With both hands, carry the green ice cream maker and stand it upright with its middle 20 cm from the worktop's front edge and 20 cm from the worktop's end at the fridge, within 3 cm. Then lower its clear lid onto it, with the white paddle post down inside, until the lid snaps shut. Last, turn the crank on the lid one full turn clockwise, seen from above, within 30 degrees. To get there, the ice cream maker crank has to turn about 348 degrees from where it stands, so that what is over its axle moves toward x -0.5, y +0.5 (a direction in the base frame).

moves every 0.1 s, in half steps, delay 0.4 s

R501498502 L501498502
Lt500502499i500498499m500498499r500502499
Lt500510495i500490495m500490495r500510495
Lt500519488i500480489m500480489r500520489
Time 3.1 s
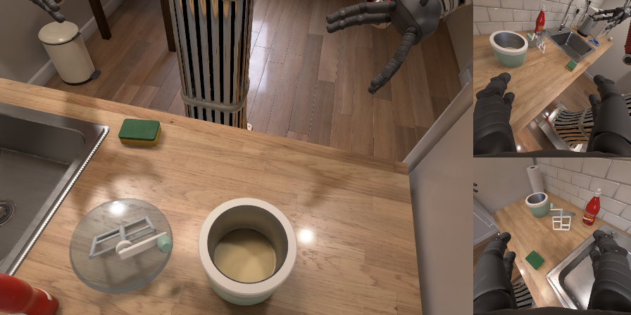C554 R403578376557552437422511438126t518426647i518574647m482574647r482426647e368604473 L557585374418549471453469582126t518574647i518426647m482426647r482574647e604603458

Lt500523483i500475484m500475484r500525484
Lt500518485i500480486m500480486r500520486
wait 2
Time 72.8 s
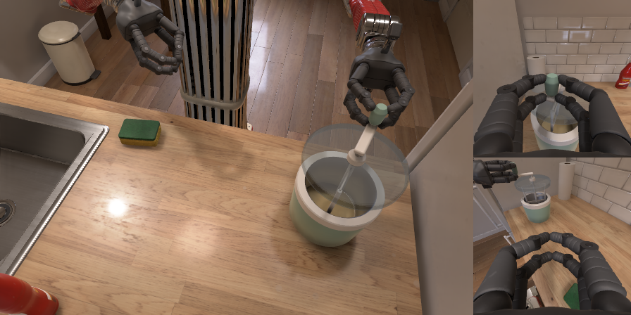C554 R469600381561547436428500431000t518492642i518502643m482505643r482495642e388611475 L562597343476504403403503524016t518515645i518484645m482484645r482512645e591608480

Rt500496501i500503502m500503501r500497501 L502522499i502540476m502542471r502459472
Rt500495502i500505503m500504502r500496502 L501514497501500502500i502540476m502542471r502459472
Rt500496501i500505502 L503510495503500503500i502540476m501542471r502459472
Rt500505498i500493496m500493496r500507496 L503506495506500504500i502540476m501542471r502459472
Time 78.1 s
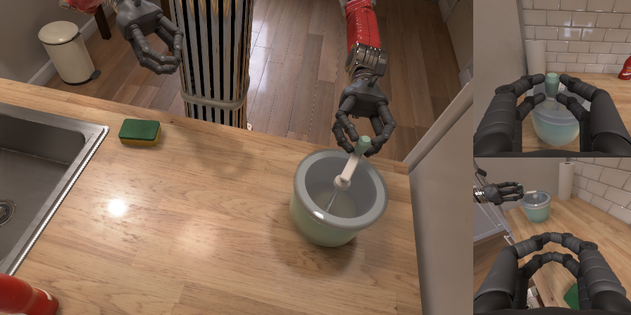C554 R469600381561547436428500431000t518493642i518502643m482505642r482495642e388611475 L563613342476508403403499524023t519519645i518480646m482481646r482515646e591608480

Rt500501499i500498499m500497499r500503499 Lt500499500
Rt500516491i500478485m500478486r500522486 L500496500
Rt500528482i500463470m500463472r500537472
Rt500525484i500467473m500466473 L501490502502500499500
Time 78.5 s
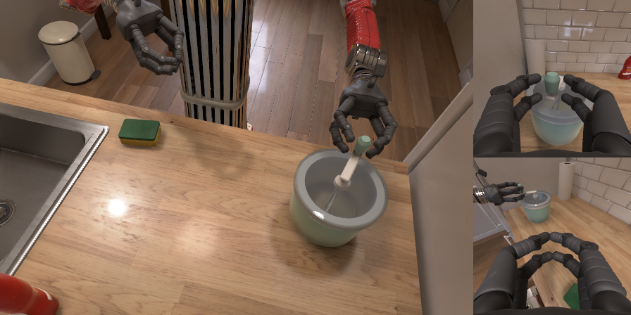C554 R469600381561547436428500431001t518489644i518505645m482508644r482492644e388611475 L563613342476509403403499524035t518526647i518474646m482475646r482525647e591608480

Rt500517490i500476483m500474483r500526483 L501484502506502498500
Rt500510494i500484490m500483490r500517490 L500466500511504494500
Rt500504498i500493496m500492496r500508496 L502450499515506493500
Rt500497501i500503502m500502501r500498501 L499442498520508491500
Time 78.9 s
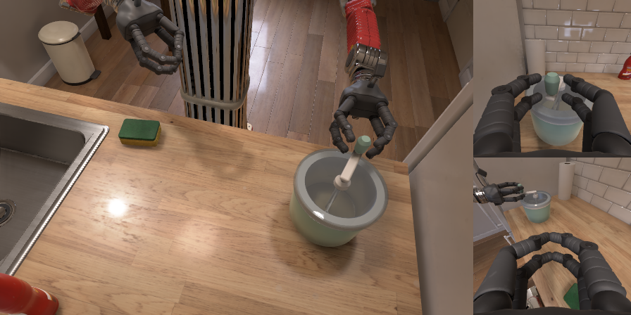C554 R469600381561547436428500431000t518492642i518502642m482505642r482495641e388611475 L563613342476509403403499524034t518525647i518475647m482476647r482525647e591609480

Rt500494502i500506503m500505502r500495502 L498446494524508490500t500499500i500501500m500501500r500498500e531478460
Rm500504502r500496502 L493460485526510489500t500495500i500505500m500505500r500495500e534472444
Rt500502500i500497499m500497499r500503499 L486476477530512488500r500495500
Rt500518492i500477486m500477487r500522487 L484486472531512485500t500495500i500505500m500505500r500495500
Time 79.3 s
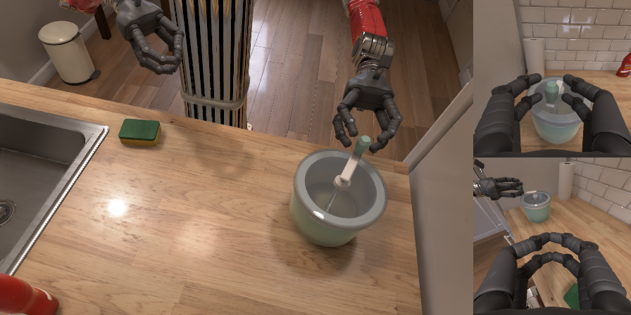C554 R469600381561547436428500431000t518491642i518503642m482506642r482495642e388611475 L563606342473518405404501527034t518525647i518475647m482476647r482525647e595606476

Rt500529483i500463471m500463472r500537473 L484494470533512485500t500495500i500505500m500505500r500495500
Ri500467473m500466474 L482498470534512487500t500495500i500505500m500505500r500495500
Rt500518490i500475483m500474483r500525484 L482498470532512487500t500495500i500505500m500505500r500495500
Rt500511494i500483490m500483490r500517490 L483496468531512485500t500495500i500505500m500505500r500495500
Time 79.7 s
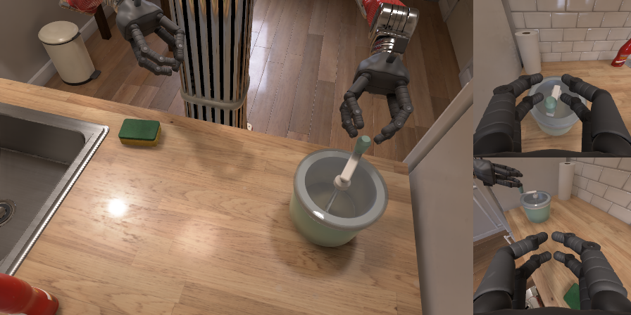C554 R469600381561547436428500431001t518489643i518505644m482508643r482493643e388611475 L561600338469538413406503535025t518520647i518479647m482480647r482521647e602599463

Rt500504498i500492497m500492496r500508497 L483496468533512485500t500495500i500505500m500505500r500495500
Rt500497501i500502502m500501501r500498502 L483496468534512487500t500495500i500505500m500505500r500495500
Rt500495502i500506503m500505503r500495503 L481498468534512487500t500495500i500505500m500505500r500494500
Rm500504502 L483502474528510489500t500495500i500505500m500505500r500494500
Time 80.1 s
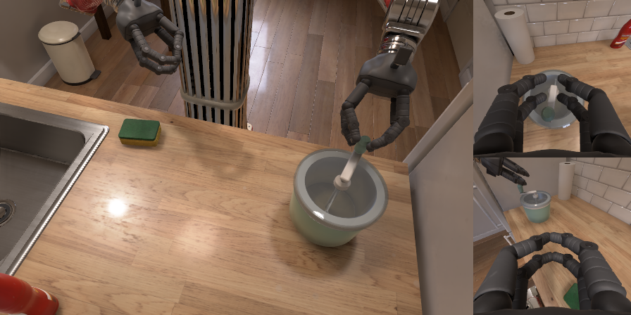C554 R469600381561547436428500431000t518492642i518502642m482505642r482495641e388611475 L556600331467562429410503544013t518514647i518485647m482486647r482515647e607588445

Rt500503499i500497498m500497498r500503498 L487506479522508491500t500495500i500505500m500505500r500494500
Rt500517491i500477485m500477486r500522486 L492510490513506494500t500499499i500502499m500501499r500498499
Rt500528483i500463471m500463472r500537472 L497512497t500492496i500513494m500512494r500487494
Rm500466474 L501514502502500499500t500480489i500528483m500528483r500472483
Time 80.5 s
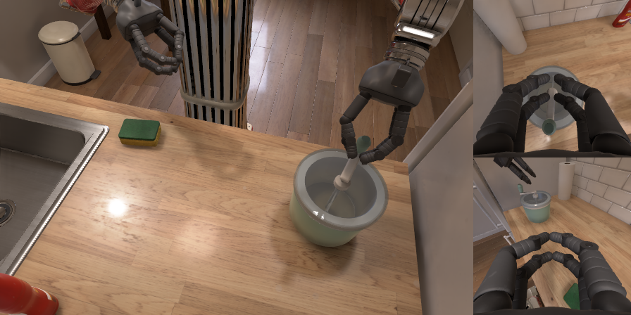C554 R469600381561547436428500431001t518488644i518505644m482508644r482492644e388611475 L553601326469578445414501551002t518508647i518490647m482490647r482509647e603581428

Rt500518490i500475483m500475483r500525483 L501508502t500475485i500535477m500535477r500466477
Rt500511494i500483490m500483490r500517490 L500502500t500482491i500525486m500526486r500475486
Rt500504498i500492497m500492497r500508497 Lt500491495i500515492m500515493r500485492
Rt500497501i500502502m500502502r500498502 Lt500498499i500505498m500504498r500495498
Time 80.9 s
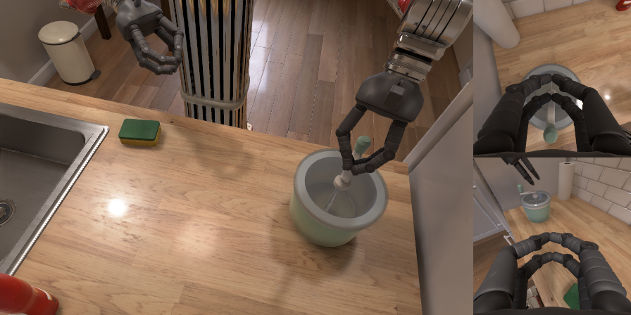C554 R469600381561547436428500431000t518493642i518502642m482505641r482495641e388611475 L552604324470583453415500553000t518505646i518494646m482494646r482505646e600580424

Rt500495502i500505503m500505503r500495503 Lt500500499i500502499m500502499r500498499
hold
Rt500499501i500502501m500502501 Lm500503498r500498498
Rt500514494i500482490m500482490r500518490 Lr500497498
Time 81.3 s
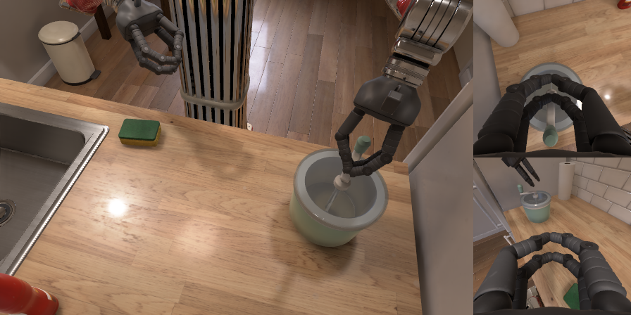C554 R469600381561547436428500431000t518491643i518503643m482506642r482495642e388611475 L552605324470583453415500553000t518504646i518494646m482494646r482505646e600580424

Rt500526485i500466475m500466476r500534476
Rt500528482i500464470m500463471r500537471
Rt500520488i500472480m500472481r500528481
Rt500513493i500481488m500481489r500519489
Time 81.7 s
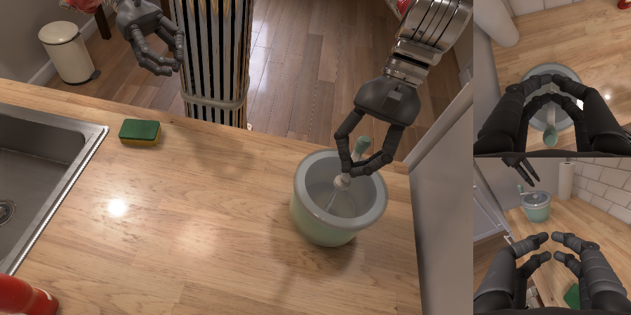C554 R469600381561547436428500431002t518488644i518506645m482509644r482491644e388611475 L552605324470583453415500553000t518506646i518493646m482493646r482506646e600580424

Rt500506497i500490495m500490495r500510495
Rt500499500i500499500m500499500r500501500
Rt500495502i500505503m500505503r500495503
hold
Rt500497501
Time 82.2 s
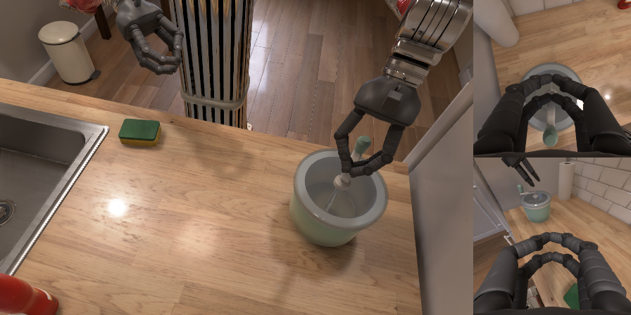C554 R469600381561547436428500431000t518492643i518503643m482506642r482495642e388611475 L552605324470583453415500553000t518506646i518493646m482493645r482506646e600580424

Rt500509495i500488493m500487493r500513493
Rt500522488i500470479m500470480r500530480
Rt500530481i500461468m500461469r500539469
Rt500522487i500469477m500468477r500532477
Rt500515492i500477485m500477486r500523486
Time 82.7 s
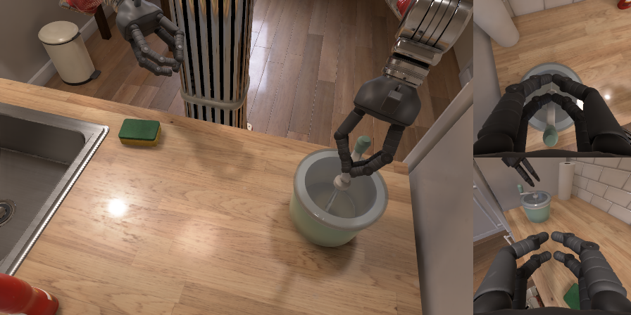C554 R469600381561547436428500431003t518487645i518507645m482510645r482491645e388611475 L552605324470583453415500553000t518506646i518493646m482493645r482506646e600580424

Rt500508495i500486492m500486492r500514492
Rt500501499i500495498m500495498r500505498
Rt500495502i500505503m500504503r500496503
Rt500495502m500504503r500496503
Rr500497501 L501500502
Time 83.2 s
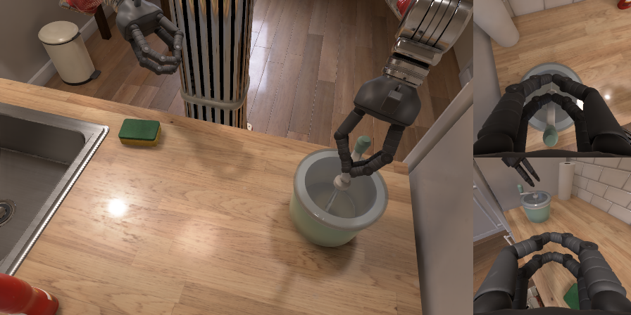C554 R469600381561547436428500431000t518492643i518503643m482505642r482495642e388611475 L552605324470583453415500553000t518506646i518493646m482493645r482506646e600580424

Rt500511495i500485491m500484491r500516491 L501504502
Rt500525486i500468476m500468477r500532477 L501512502500498500500
Rt500530481i500462468m500462469r500537470 L501518502500496500500
Rt500521487i500471479m500471478r500529479 L499520503e494516508
Rt500514492i500479487m500479487r500520488 L500520500498498501500i500503499
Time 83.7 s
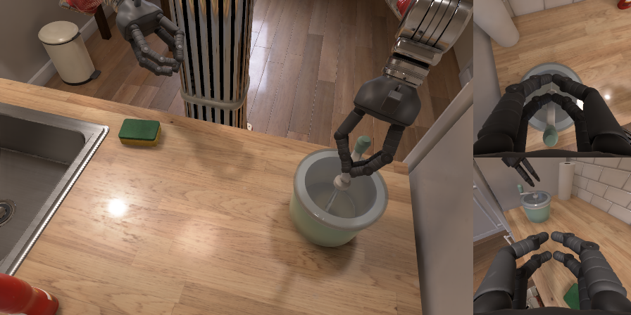C554 R469600381561547436428500431000t518489644i518505644m482507644r482493643e388611475 L552606324470583453415500553000t518506646i518493646m482493645r482506646e600580424

Rt500507496i500488494m500488493r500512494 L500520500
Rt500500499i500497500m500497499r500502500 L501518502m500503499
Rt500495502i500505503m500505502r500495503 L499522503
Rm500504502 L501528502
